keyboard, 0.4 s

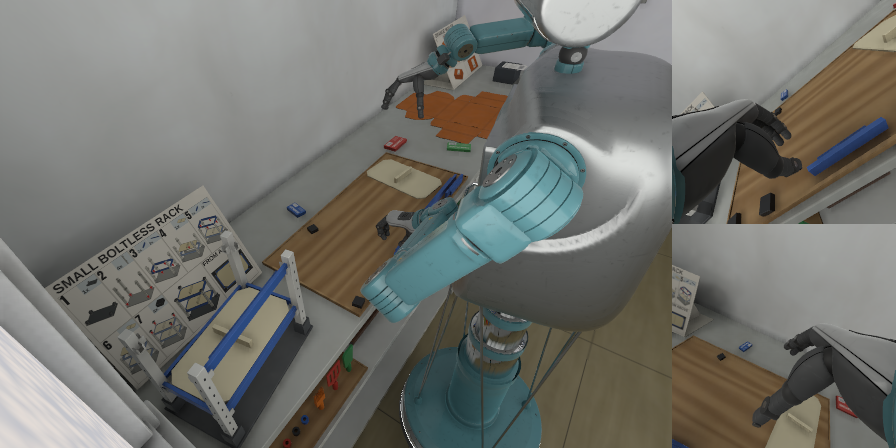R 163 481 1049, -25 92 -31, -80 -2 61, 96, tips 15 -12 123, 21 106 124, 4 106 125. L 120 750 795, -15 97 19, 80 23 -55, 33, tips 15 -23 125, 22 -71 125, 4 -72 125. Base. Camera 835, -4 65 76, 100 6 0

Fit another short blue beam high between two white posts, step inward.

L> d30 f12 w40 k9 e1 l7
